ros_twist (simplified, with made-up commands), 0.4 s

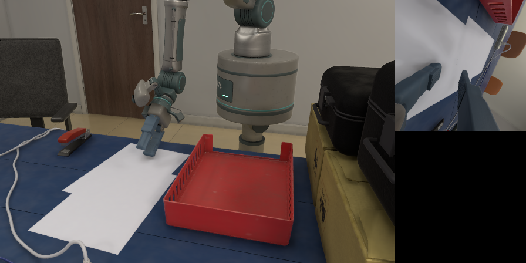R 596 320 53, 57 55 -61, 44 42 79, 40. Camera 791 1191 479, -36 -85 -40, -92 39 0

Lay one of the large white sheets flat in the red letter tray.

twist: {linear: {x: -0.001, y: 0.000, z: -0.017}, angular: {x: 0.00, y: 0.00, z: 0.00}}
gripper: {position: 0.040}
